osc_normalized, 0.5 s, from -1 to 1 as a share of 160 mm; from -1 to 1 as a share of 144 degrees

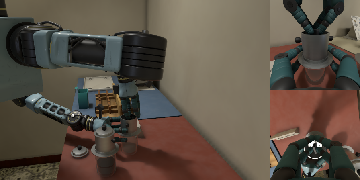R 355 -291 158, 10 -14 -99, -81 -59 0, 0, tips 18 -7 130, 19 5 130, -19 10 131, -19 -11 131. L 343 -272 90, 43 -90 -4, -90 -43 0, 55, tips 19 36 131, 19 -36 131, -19 -39 131, -19 41 131. Base. Camera -188 -780 498, 71 63 -32, 66 -75 0

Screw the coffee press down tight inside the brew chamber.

[-0.113, 0.022, 0.002, 0.000, 0.000, -0.444, 1.00, 0.000, -0.013, -0.001, 0.000, 0.006, -0.002, 0.000, 0.000, 0.000, 0.000, 0.000, 0.000, 0.000, 0.000, 0.000, 0.000, 0.000, 0.000, 0.27, 0.000, 0.000, 0.000, 0.000, 0.000, 0.000, 0.000, 0.000, 0.000, 0.000, 0.000, 0.000, 0.000, 0.000, 0.000]
